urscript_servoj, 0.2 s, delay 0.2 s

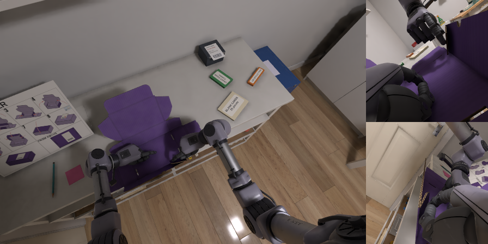R joints 2 1 96 49 -89 -79, 403 -127 846, 3 21 -98, 13 97 21, 0, tips 33 78 95, 27 111 121, 5 40 64, -11 37 59, -27 36 55. L joints 21 -3 59 58 -80 -96, 483 60 806, 3 -37 -93, -7 92 -38, 0, tips 33 -78 95, 26 -110 121, 5 -40 64, -11 -37 58, -27 -36 54. Torso joints 651. Base. Camera 215 -26 1662, 38 -18 -91, -42 -91 0
servoj([0.0298, 0.0163, 1.6729, 0.8612, -1.5562, -1.3811]) # right
rq_move(255) # right
set_thumb([0.033, 0.078, 0.095]) # right
set_index([0.027, 0.111, 0.121]) # right
set_middle([0.005, 0.040, 0.064]) # right
set_ring([-0.011, 0.037, 0.059]) # right
set_little([-0.027, 0.036, 0.055]) # right
servoj([0.3713, -0.0452, 1.0225, 1.0053, -1.3928, -1.6691]) # left
rq_move(255) # left
set_thumb([0.033, -0.078, 0.095]) # left
set_index([0.026, -0.110, 0.121]) # left
set_middle([0.005, -0.040, 0.064]) # left
set_ring([-0.011, -0.037, 0.058]) # left
set_little([-0.027, -0.036, 0.054]) # left
set_torso([0.651])
set_base([0.000, 0.000, 0.0000])

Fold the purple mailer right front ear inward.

servoj([0.1064, 0.1168, 1.6154, 0.9608, -1.5680, -1.3644]) # right
set_thumb([0.032, 0.078, 0.095]) # right
set_index([0.027, 0.110, 0.122]) # right
set_ring([-0.012, 0.038, 0.059]) # right
set_little([-0.026, 0.036, 0.054]) # right
servoj([0.3599, -0.0531, 1.0279, 0.9625, -1.3856, -1.6660]) # left
set_index([0.024, -0.090, 0.126]) # left
set_little([-0.027, -0.036, 0.055]) # left
set_base([0.000, 0.000, -0.0001])
